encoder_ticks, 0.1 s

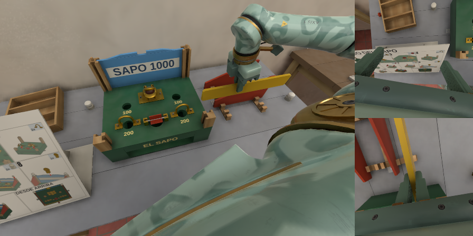R joints 48 91 -46 127 -139 121 105, 305 -448 209, -7 -20 -98, -94 34 0, 8. L joints 106 46 -67 108 133 -132 -109, 484 220 432, 44 -2 -90, -54 -80 -25, 110. Torso joints 405. Base. Head -34 54. Camera 104 -41 569, 48 -33 -81, -57 -82 0
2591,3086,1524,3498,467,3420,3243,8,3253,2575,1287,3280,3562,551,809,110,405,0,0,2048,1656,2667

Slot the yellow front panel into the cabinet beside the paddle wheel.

2685,2966,1519,3532,343,3645,3208,0,3253,2575,1288,3280,3562,551,808,110,405,0,0,2048,1656,2667
